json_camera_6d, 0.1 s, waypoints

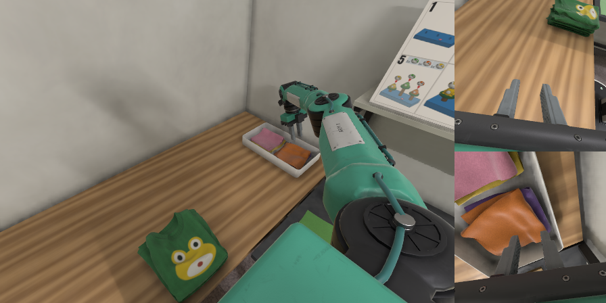R 317 -73 990, 27 84 46, 85 -44 30, 30. L -566 370 336, 49 1 87, 80 38 -46, 30. Base. Head -43 40. Camera 1441, 0 -76 -65
{"right": {"position": [0.317, -0.073, 0.990], "rotation": [-0.457, -0.312, 0.833, 0.846, -0.441, 0.299], "gripper": 0.030}, "left": {"position": [-0.566, 0.370, 0.336], "rotation": [0.340, -0.924, -0.176, 0.803, 0.383, -0.458], "gripper": 0.030}, "base": [0.000, 0.000, 0.000], "head": [-0.750, 0.700]}

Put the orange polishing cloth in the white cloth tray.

{"right": {"position": [0.288, -0.081, 0.968], "rotation": [-0.439, -0.334, 0.834, 0.860, -0.426, 0.282], "gripper": 0.036}, "left": {"position": [-0.567, 0.371, 0.336], "rotation": [0.343, -0.923, -0.174, 0.802, 0.384, -0.458], "gripper": 0.030}, "base": [0.000, -0.001, 0.000], "head": [-0.732, 0.706]}
